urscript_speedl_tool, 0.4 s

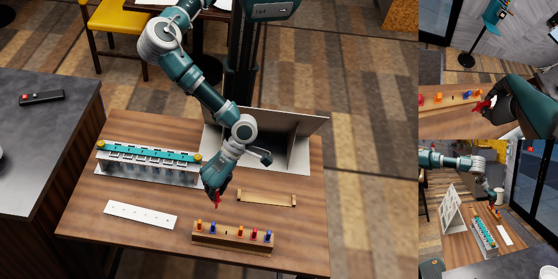R 58 925 595, 1 100 -1, -73 0 -68, 3, tips 15 35 124, 15 61 125, 7 44 65, -9 41 58, -21 40 52. Base. Camera 1099, 3 75 66, 100 -4 0

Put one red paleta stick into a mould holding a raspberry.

speedl(in_tool([-0.125, -0.018, -0.029, 0.01, 0.02, 1.72]), a=5)
rq_move(255)
set_thumb([0.000, 0.000, 0.000])
set_index([0.000, 0.000, 0.000])
set_middle([0.000, 0.003, -0.004])
set_ring([-0.002, 0.004, -0.003])
set_little([0.000, 0.000, 0.000])
set_base([0.000, 0.000, 0.000])
